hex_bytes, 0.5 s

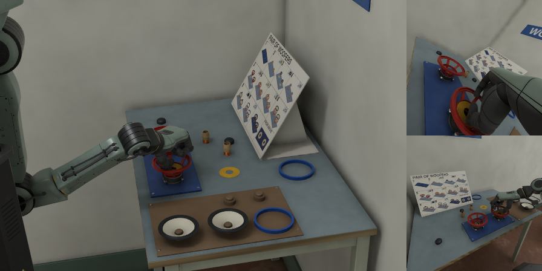R -123 938 1585, 19 94 29, 52 -35 78, 7, tips 22 37 129, 23 76 131, 8 52 89, -13 49 80. Base. Camera 999, -2 48 88, 100 5 0

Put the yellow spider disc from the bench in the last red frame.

5EAA7B7459657D18CCEDE800800800800800800800800800800800800800800800
